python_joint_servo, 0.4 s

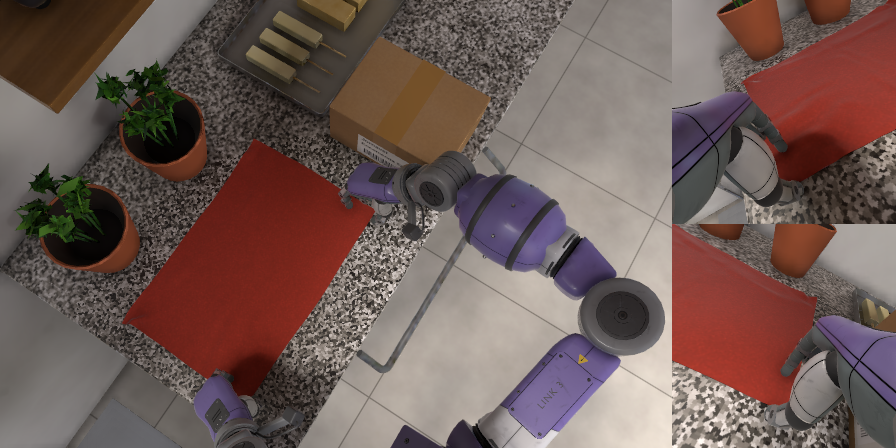R joints 80 114 -58 103 123 -43 -14, 400 -506 16, -1 17 -98, 100 0 -1, 24, tips 15 20 124, 15 73 125, 6 44 74, -10 40 66. L joints 137 6 -95 120 62 -83 117, 405 -144 15, -3 -21 -98, -100 9 1, 24, tips 15 -20 124, 15 -74 126, 7 -43 74, -10 -40 66. Torso joints 313. Camera 264 -212 1023, 15 -24 -96, -84 -54 0
right.servo_j([1.389, 1.990, -1.010, 1.797, 2.141, -0.751, -0.242])
right.gripper.move(0.024)
right.move_thumb(0.015, 0.020, 0.124)
right.move_index(0.015, 0.073, 0.125)
right.move_middle(0.006, 0.044, 0.074)
right.move_ring(-0.010, 0.040, 0.066)
left.servo_j([2.396, 0.099, -1.662, 2.087, 1.074, -1.452, 2.048])
left.gripper.move(0.024)
left.move_thumb(0.015, -0.020, 0.124)
left.move_index(0.015, -0.074, 0.126)
left.move_middle(0.007, -0.043, 0.074)
left.move_ring(-0.010, -0.040, 0.066)
torso.move(0.313)

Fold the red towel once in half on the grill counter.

right.servo_j([1.386, 1.984, -1.020, 1.797, 2.138, -0.739, -0.243])
right.move_thumb(0.015, 0.019, 0.124)
right.move_middle(0.006, 0.043, 0.074)
left.servo_j([2.391, 0.094, -1.668, 2.085, 1.068, -1.452, 2.051])
left.move_index(0.015, -0.073, 0.126)
